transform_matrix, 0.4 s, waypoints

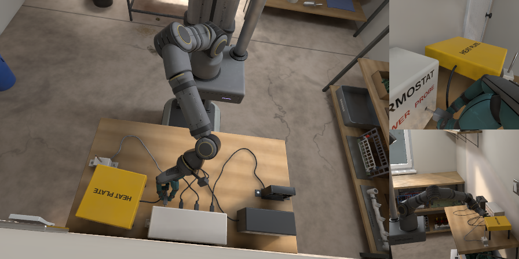R 637 -91 48, 59 1 -81, 3 -100 1, 3, tips 15 27 105, 13 48 106, 6 37 54. Base. Camera 754 -69 751, -46 6 -89, -8 99 11
matrix: 0.805 0.029 0.593 0.637 0.026 -1.000 0.013 -0.091 0.593 0.005 -0.805 0.048; gripper: 0.003; thumb: 0.015 0.027 0.105; index: 0.013 0.048 0.106; middle: 0.006 0.037 0.054
base: 0.000 0.000 0.000

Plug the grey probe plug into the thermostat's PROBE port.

matrix: 0.804 0.029 0.594 0.643 0.027 -1.000 0.013 -0.090 0.594 0.005 -0.805 0.049; gripper: 0.000; thumb: 0.014 0.033 0.103; index: 0.014 0.040 0.104
